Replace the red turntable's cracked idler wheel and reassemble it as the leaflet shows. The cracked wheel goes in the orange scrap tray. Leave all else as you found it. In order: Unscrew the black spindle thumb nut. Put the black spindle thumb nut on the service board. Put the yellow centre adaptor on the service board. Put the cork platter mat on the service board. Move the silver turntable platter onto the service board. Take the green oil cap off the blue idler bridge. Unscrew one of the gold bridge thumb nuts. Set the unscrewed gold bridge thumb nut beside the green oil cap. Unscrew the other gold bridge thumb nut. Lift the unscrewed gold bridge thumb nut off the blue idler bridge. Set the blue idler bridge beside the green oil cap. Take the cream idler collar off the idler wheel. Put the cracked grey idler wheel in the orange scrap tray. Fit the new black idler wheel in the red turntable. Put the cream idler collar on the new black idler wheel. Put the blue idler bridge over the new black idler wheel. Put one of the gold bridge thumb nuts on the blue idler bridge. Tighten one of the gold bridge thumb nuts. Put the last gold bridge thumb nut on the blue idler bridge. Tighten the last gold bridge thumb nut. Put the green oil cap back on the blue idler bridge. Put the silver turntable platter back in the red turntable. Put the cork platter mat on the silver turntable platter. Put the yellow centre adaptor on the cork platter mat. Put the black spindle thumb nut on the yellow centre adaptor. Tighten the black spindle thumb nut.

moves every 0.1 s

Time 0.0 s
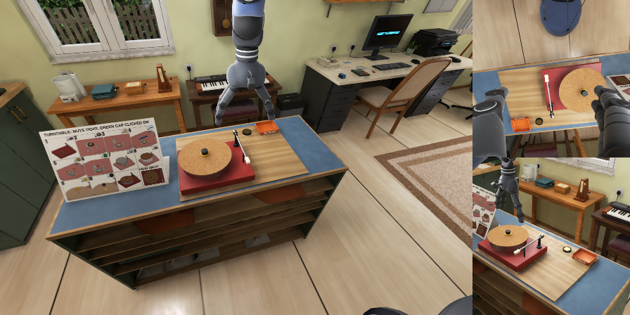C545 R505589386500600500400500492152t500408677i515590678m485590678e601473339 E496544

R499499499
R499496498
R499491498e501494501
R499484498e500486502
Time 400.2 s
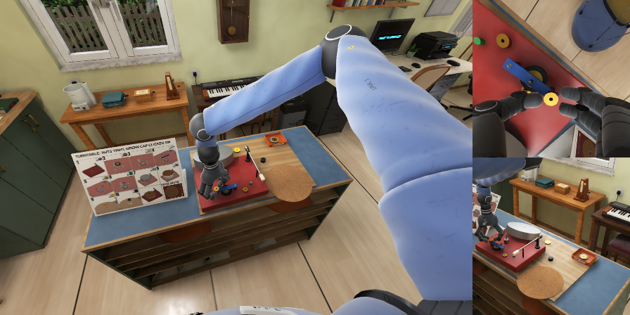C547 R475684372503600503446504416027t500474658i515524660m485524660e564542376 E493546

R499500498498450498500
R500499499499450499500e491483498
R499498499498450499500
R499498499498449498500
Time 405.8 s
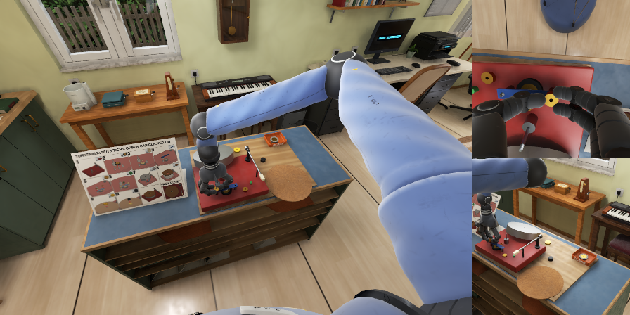C547 R475684372503600503402503480011t500479658i515512660m485514660e572558376 E493546

R499500499502550501500
R499500499502550502500e504512499
R499500499502550502500
R499499499502550502500
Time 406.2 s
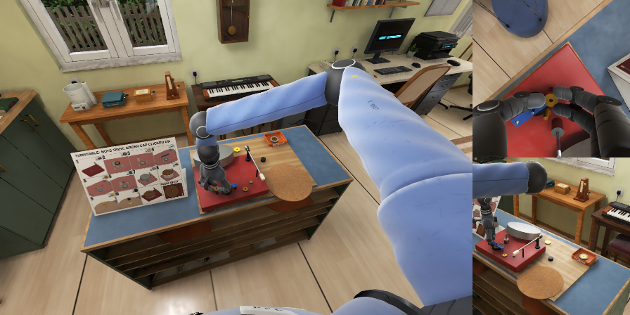C547 R475683372503600503414501551011t500479658i515512660m485514660e573562376 E493546

R499499499502550502500
R499500499501542501500e504512498
R499500499501523501500
hold
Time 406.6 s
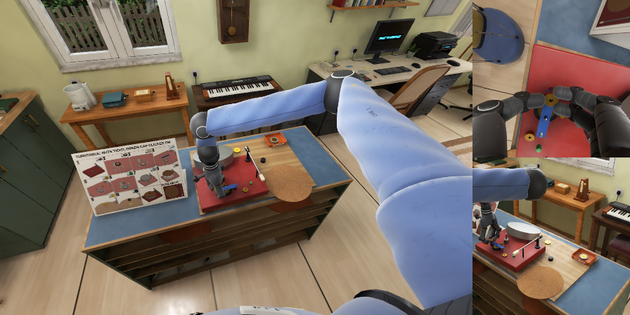C547 R475685372503600503455499590011t500479658i515512660m485514661e574568375 E493546

R499499499500501500500
hold
Rt500505498i500497498m500494497
R499499499501499500500t500503499i500498499m500497498
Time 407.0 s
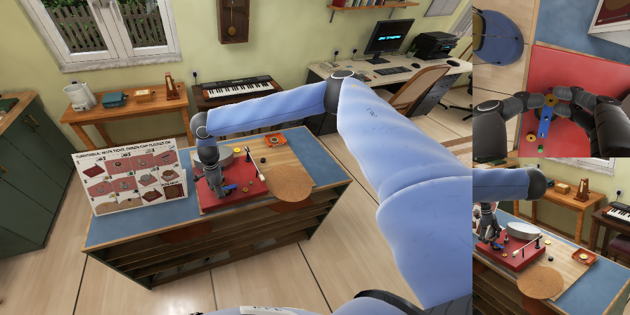C547 R475685372503600502456499590012t500479658i515512660m485514661e575568375 E493546

R499499499500498500500t500501500i500499500m500499500e499493501
R500499499500494500500t500499500i500501500m500501500e499489501
R500498499500484499500t500498500i500502500m500502500
R499498499499473499500t500497500i500504500m500504500
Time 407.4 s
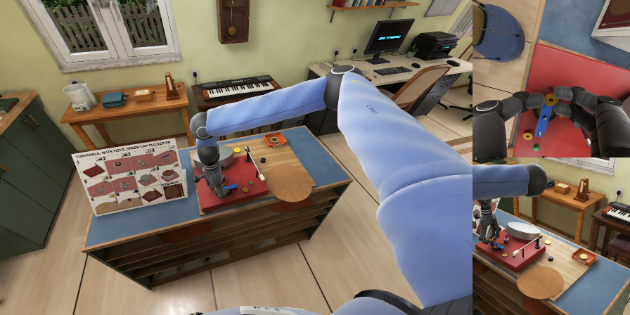C547 R475685372503600503447499585015t500477658i515514661m485516661e574565376 E493546

R499499499498461499500t500494499i500509499m500509499e499490501
R500498499498454499500t500494500i500510499m500509499
R499498498499450498500t500498501i500507500m500506500
R499498498499451498500t500502501m500502500
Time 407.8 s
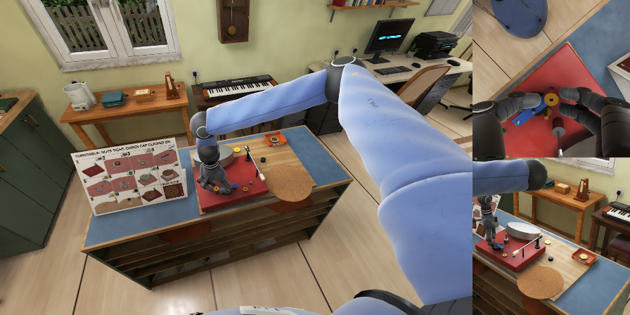C547 R475684372503600503407502536030t500471658i515523660m485525660e572559376 E493546

R499498499498451498500e495486501
R500499499498451498500m500499500
R499499499498450499500t500501500
R499499499498451499500e494484500
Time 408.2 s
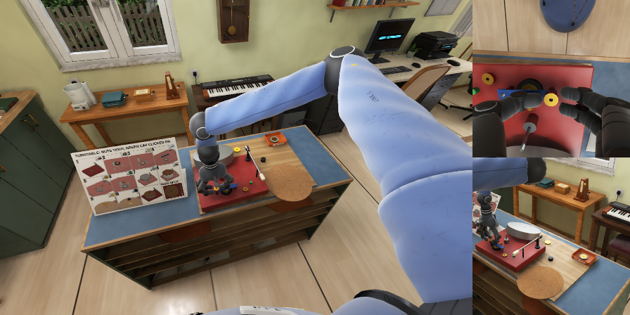C547 R475684372503600503406504465027t500474659i515524660m485524660e570553376 E493546

R499498499498451498500
R499498499498451498500
R500499498498450498500e496486500
R500498499498451499500
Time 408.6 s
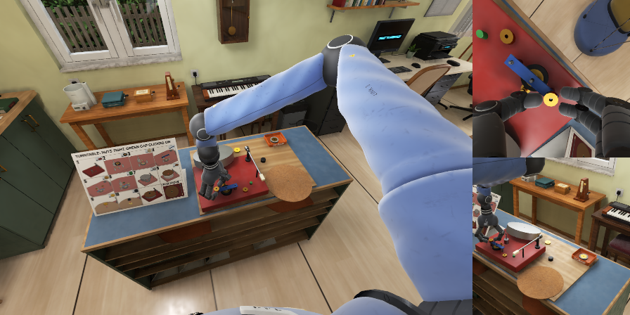C547 R475684372503600503453504412027t500474659i515524660m485524660e567547376 E493546

R499498499499450499500
R499500499499451498500e491485499
R499499499499451498500
R498498499498450498500
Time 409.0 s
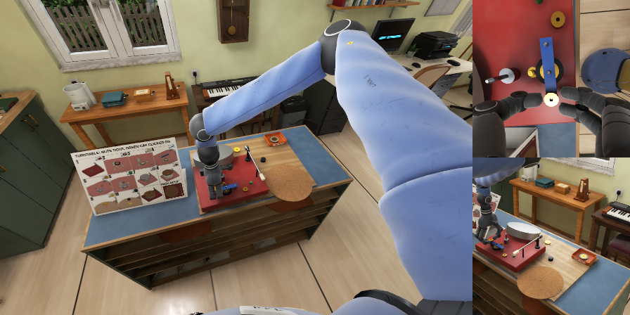C547 R475684372503600503515503401027t500474659i515524660m485524660e563539376 E493546

R499497499498450498500e492483499
R500499499498449498500
R499499499498449499500e491483498
R500499499498448499500
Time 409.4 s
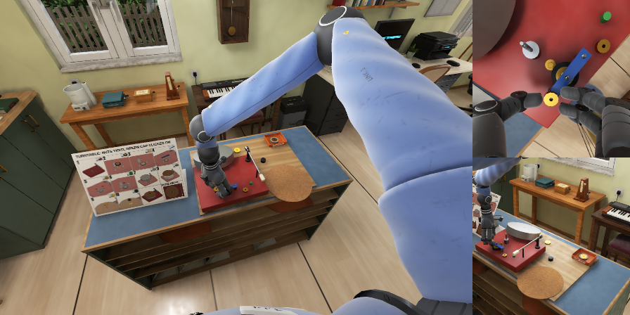C547 R475685372503600503584499445027t500474659i515524660m485524660e558532375 E493546

R499498499498449498500e488482497
R499498499498448498500
R499499499498448498500e485482496
R500499499498449499500
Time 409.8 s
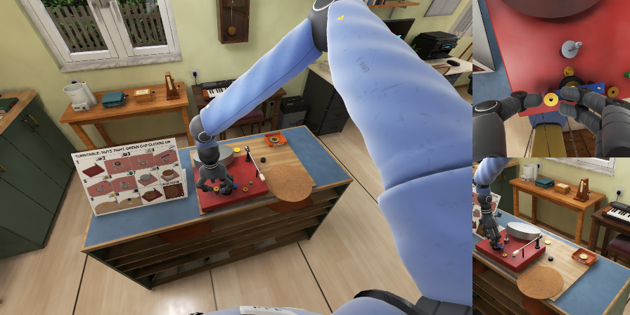C547 R475684372503600503598496518027t500474659i515524660m485524660e552524374 E493546

R499498499498448499500
R499498499499448498500e484483495
R499499498499448498500
R499499499498449498500e483483494
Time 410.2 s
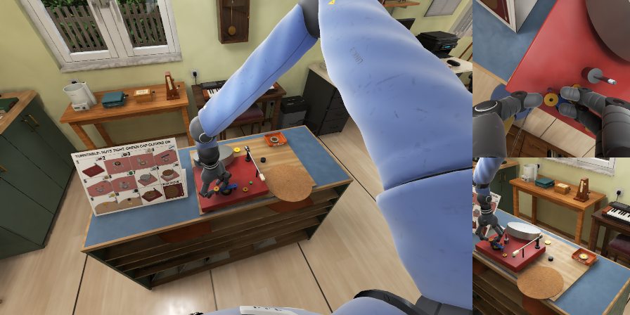C547 R475684372503600503558495581027t500474659i515524660m485524660e545516372 E493546

R499499499498449498500
R500498500498449499500
R500498498498464499500
R500498499499484499500
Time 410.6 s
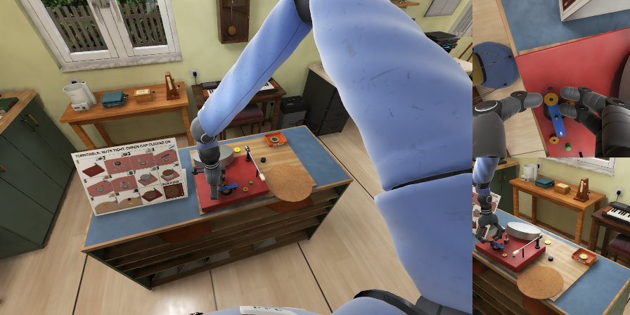C547 R476684372503600503495498600027t500474659i515524660m485524660e539510369 E493546

hold
hold
Rt500502500i500498500m500498500
R499500499501500500500t500505500i500495500m500495500
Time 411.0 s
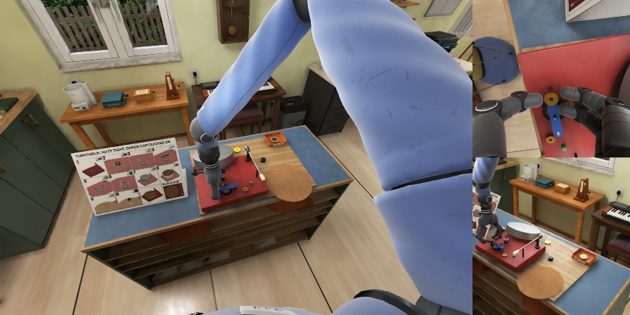C547 R476684372503600502492498600025t500475659i515523660m485523660e538509369 E493546

Rm500495500
R499500499t500499500i500495500m500495500
R499499500500502500500i500495500m500495500
R499499500500507500500i500495500m500495500e502503502
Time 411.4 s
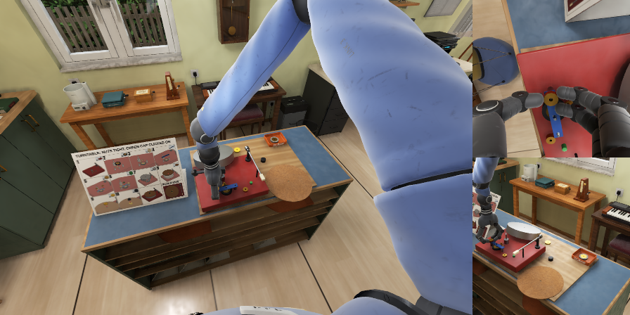C547 R476684372503600503493497600019t500476659i515518660m485517660e538510369 E493546

R499499499501524501500i500495500m500495500
R499499498502541502500i500495500m500495500
R500500498502550502500i500495500m500499500e518519507
R500500498502552502500t500506498i500498498m500497498
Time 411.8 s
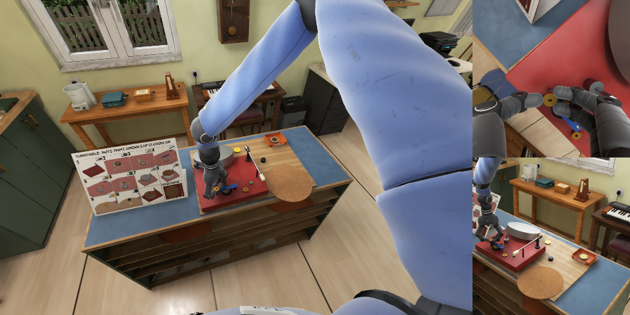C547 R476684372503600503551496586015t500475659i515512660m485514661e544514371 E493546

R499499497501544501500t500510496i500495497m500493496
R499499497501530501500t500514494i500492495m500490494
R499499498501521500500t500512494
R499499498501518500500t500512494i500489494m500488494
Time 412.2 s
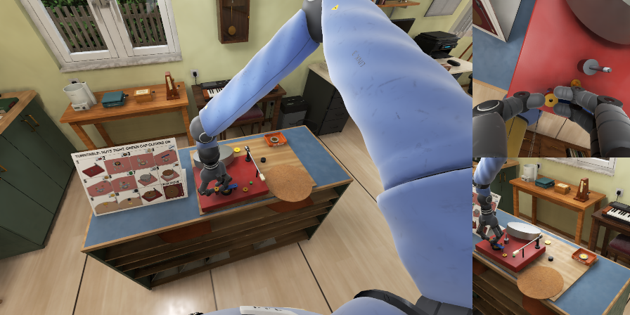C547 R475684372503600503581496559012t500479658i515513660m485514660e549520373 E493546

R499499498501517501500
R499499498501517501500t500511496i500490495m500489495
R499499498500518501500t500512494i500489494m500488494e505507502
R499499498501528501500
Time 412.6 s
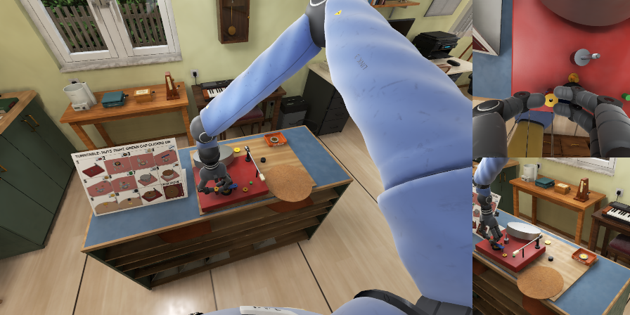C547 R475685372503600503595496532012t500479658i515513660m485514660e551523373 E493546

R499499498501541501500t500512494
R499499498502548502500
R499499498502551502500e515521504
R499499498502551502500
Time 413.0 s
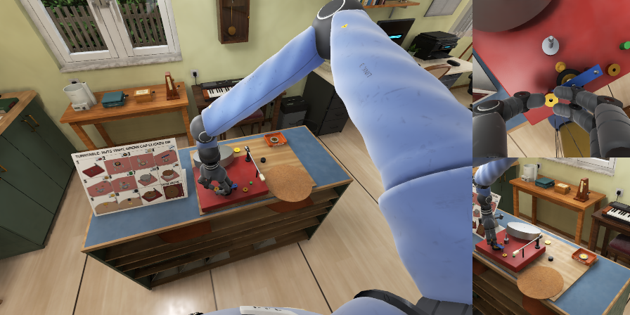C547 R475685372503600503593499463012t500479658i515513660m485514660e557530375 E493546

R499499498501550501500e512520503
R498499499501550501500
R498499499502550502500e512519502
R498499499503550502500
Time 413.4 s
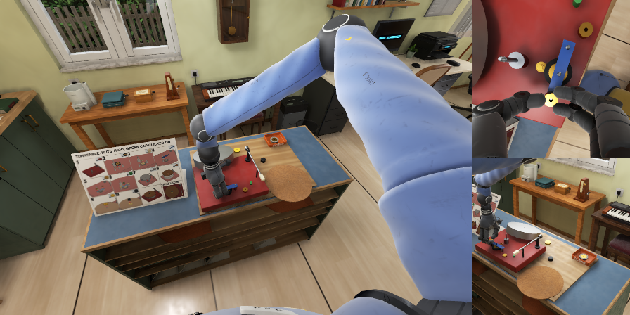C547 R476685372503600503553500415012t500479658i515513660m485513660e562537376 E493546

R498499499502550502500e509518501
R498499499502550502500
R498499500502550502500
R498500500502550502500e510517501
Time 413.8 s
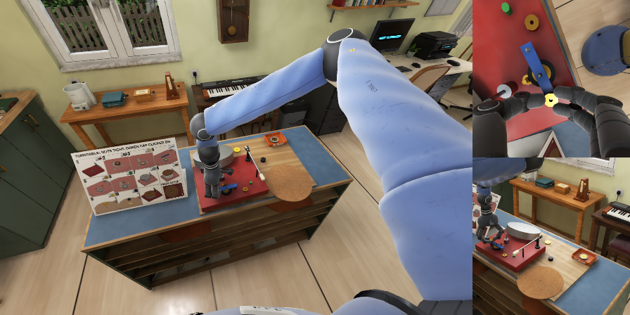C547 R475684372503600503473503404012t500479658i515513660m485514660e566544376 E493546

R498500500502550501500
R498500500502550501500
R498500500502550502500
R499500500502550502500
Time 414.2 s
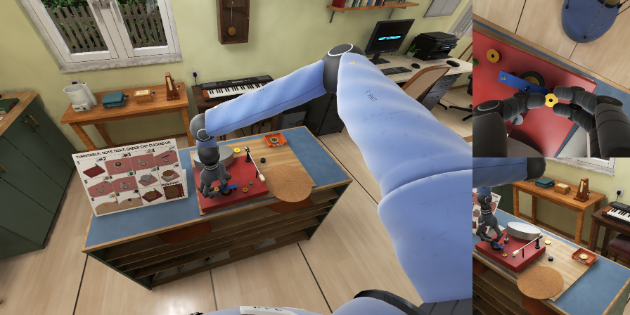C547 R475685372503600502415504447012t500479658i515513660m485514661e569553377 E493546

R499500500503550502500e506514500
R498500501503550502500
R498499501502551502500
R498499502502550502500e505514499
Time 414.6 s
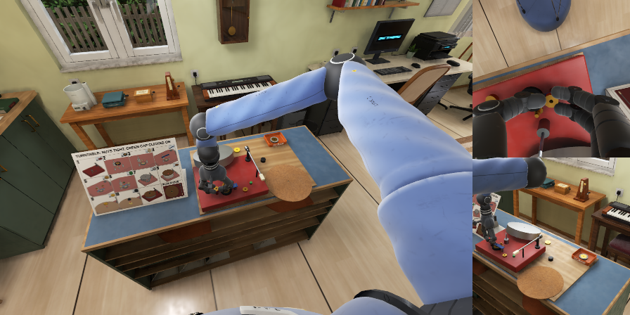C547 R475684372503600503401503517010t500480657i515509659m485516661e572558377 E493546

R499500502502550502500t500510496i500494495m500485492
R499499502502551502500
R500499502502551502500i500498498m500484492e508515498
R500500501502551502500i500501501
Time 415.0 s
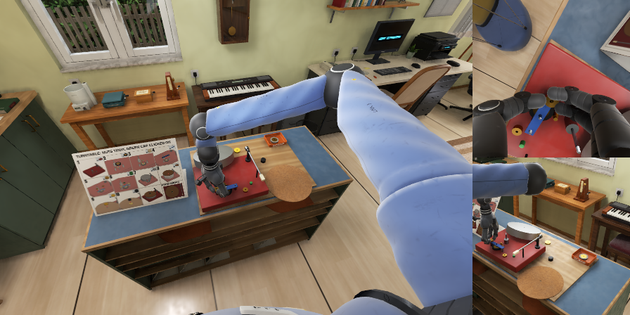C547 R475685371503600503438500578007t500480657i515502655m485517662e573564376 E493546

R500500502502538501500t500510496i500504503m500483491
R501500502501519501500
Ri500508505
hold
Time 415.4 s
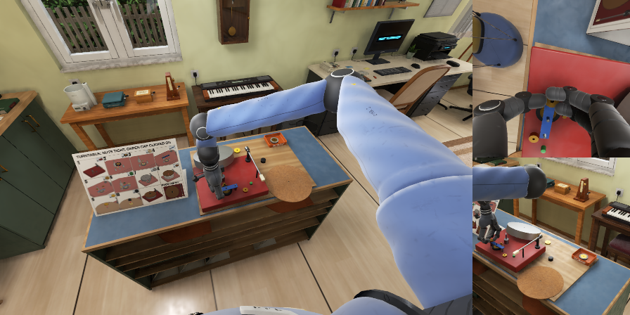C547 R475685372503600503460499592005t500481657i515500654m485517662e574567376 E493546

R499499499
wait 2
Ri500509505m500483490
hold
R499499499
Ri500509506
R499499499
hold
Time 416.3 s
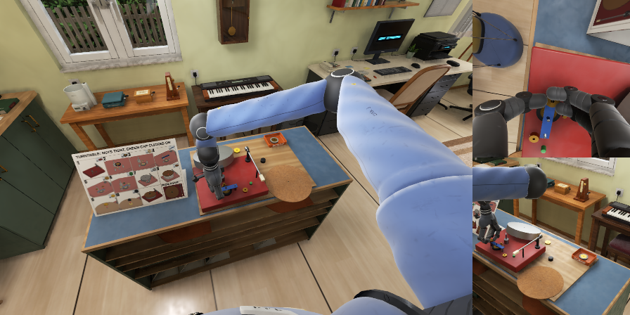C547 R475685371503600503459499591005t500482657i515502655m485518662e574567375 E493546

R499499499500500500500t500508495i500510507m500482489
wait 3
Rt500506497i500508506m500485492
Rt500502499i500503502m500495498
Rt500499500i500501500m500501500
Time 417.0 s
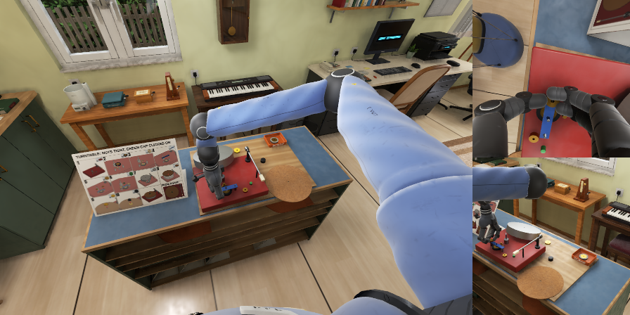C547 R475685371503600502459499591006t500482657i515502655m485519662e574567375 E493546

Rt500498500i500502500m500502500
Rt500497500i500504500m500503500
Rt500496500i500505501m500504500
Rt500488501i500522503m500510498
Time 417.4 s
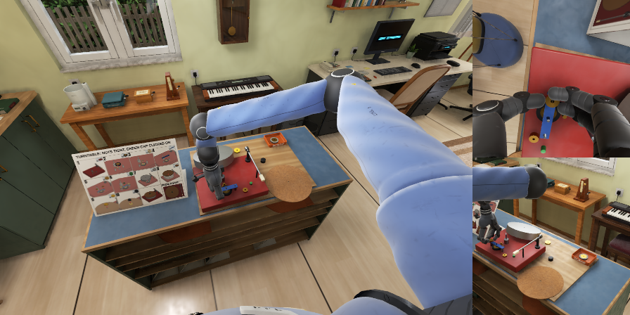C547 R475685371503600503459499591014t500478658i515505655m485523662e574567375 E493546

Rt500492501i500527505m500507498
Rt500496501i500527505m500503499
Ri500509502m500499499
Rt500501500i500499501
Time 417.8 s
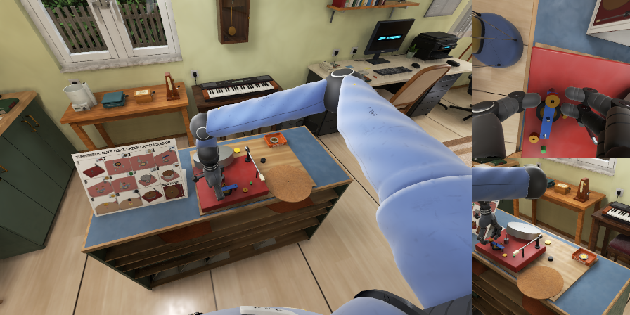C547 R475685371503600503459499591036t500471659i515531660m485528661e574567375 E493546

Ri500495500
R499497499
R501490500e500485501
R503483502500498499500e500469502
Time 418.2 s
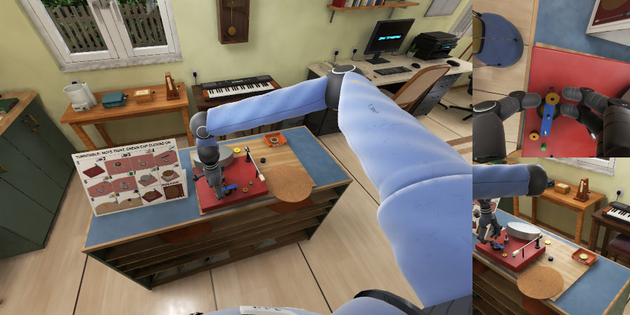C547 R475683371503600503459498591032t500472658i515527660m485527660e574565375 E493546

R507484503500483499500e503470501
R512491501499467499500e511482499
R516496501498459499500e516487498
R518498502498458499500
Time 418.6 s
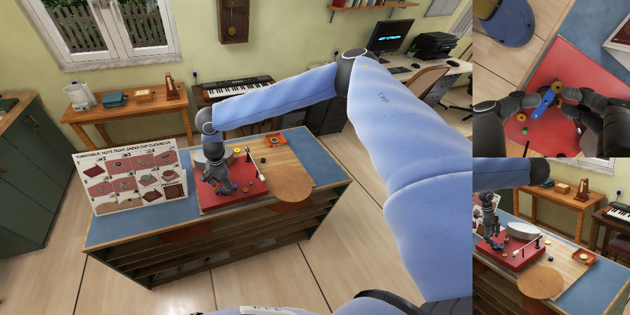C547 R481680373503600503422500563032t500472658i515527660m485527660e577555375 E493546

R518499502498457499500
R517499501498457499500e518489497
R516499501498458499500e514487497
R517499502498457499500e516489496
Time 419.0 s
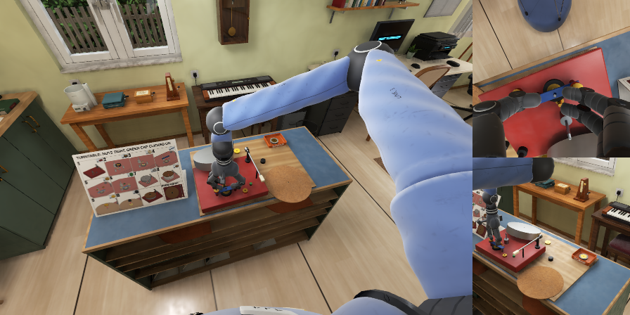C547 R488680374502600502400502505032t500472658i515527660m485527660e583550374 E493546

R517499501498457499500e517491496
R518498501499457500500e519493495
R517497502499457500500e520497495
R518501501499457499500e519500495
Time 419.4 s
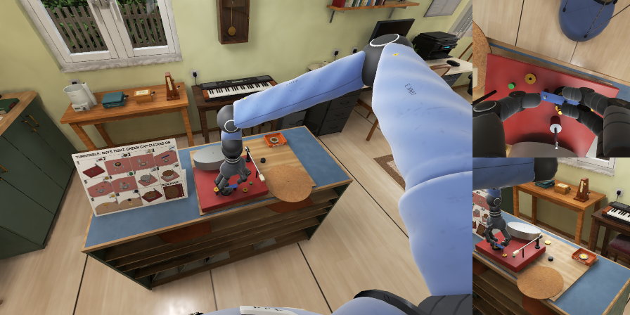C547 R496680375501600501417501444032t500472658i515527660m485527660e591546372 E493546

R517498502499457499500e516493495
R516499501499457499500e513490496
R516499501499457500500e514489495
R516499501499458500500e512490495
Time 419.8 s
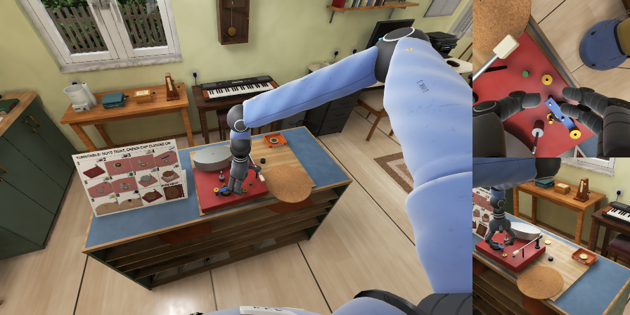C547 R503680376500600501466501406032t500472658i515527660m485527660e596542370 E493546

R514504500499458500500e510494496
R511505502499459500500
R507509501500463500500
R503510499500470500500
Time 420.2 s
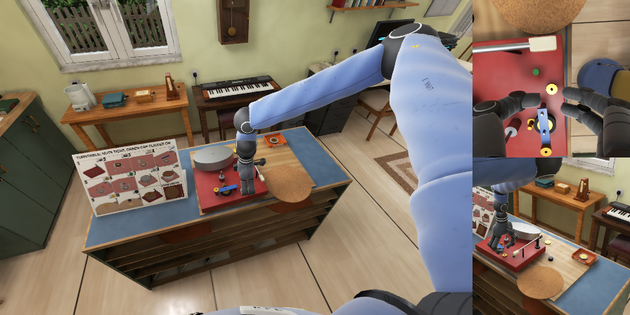C547 R508684376500600500522500402032t500472658i515527660m485527660e599540369 E493546

R501507498500483500500
R500502499500494500500
hold
R499498499
R499500499
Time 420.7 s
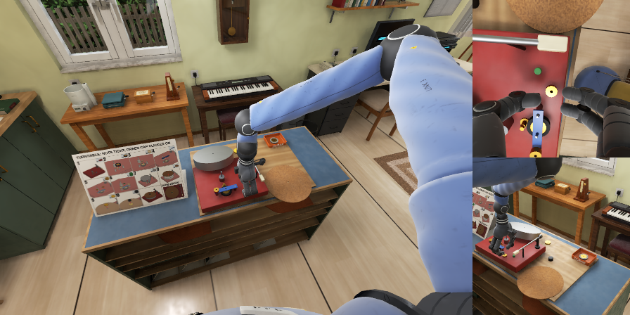C547 R508685376500600500531500405032t500472658i515527660m485527660e599541369 E493546

R498509500
R498518500
R499520500
R499516499
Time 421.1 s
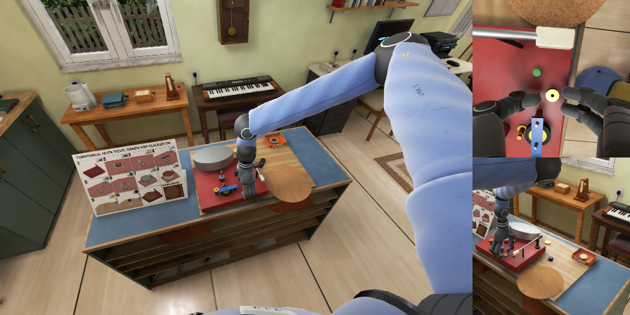C547 R508692377500600500531500405032t500472658i515527660m485527660e598545370 E493546

R499509499
hold
hold
Rt500499500
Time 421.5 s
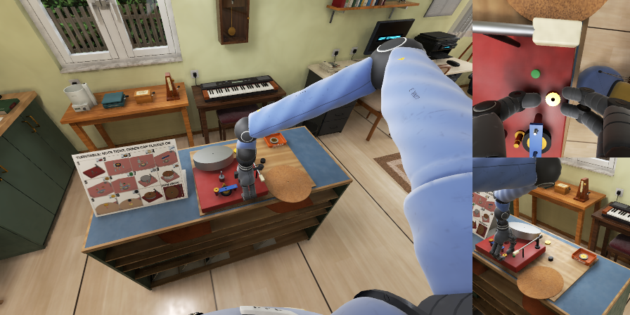C547 R508694377500600500531500405032t500472658i515527660m485527660e597547370 E493546

Rt500501499i500498499m500498499
Rt500504500i500495500m500495500
hold
Rt500504501i500496501m500496501
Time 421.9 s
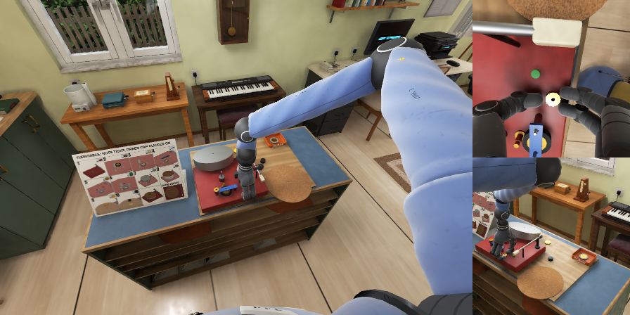C547 R508694377500600500531500405025t500475658i515522660m485523660e597547370 E493546

Rt500503500i500496500m500496500
Rt500503500i500495500m500495500
Rt500503500i500495500m500495500
Rt500504500i500495500m500495500
